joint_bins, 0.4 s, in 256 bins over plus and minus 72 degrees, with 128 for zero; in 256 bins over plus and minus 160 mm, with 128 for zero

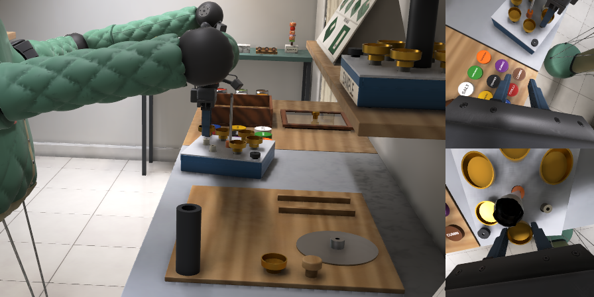R joints 102 -4 -96 95 -79 82 -83, 574 339 96, 0 0 -100, 0 -100 0, 47. L joints 123 95 -107 110 117 -91 -56, 571 599 198, 12 -47 -88, -97 -25 1, 37. Torso joints 531. Base. Camera 712 -1442 547, -5 96 -27, 100 6 3

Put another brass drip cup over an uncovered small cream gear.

127 128 127 128 127 127 128 83 128 128 128 128 128 128 128 85 128 128 128 128
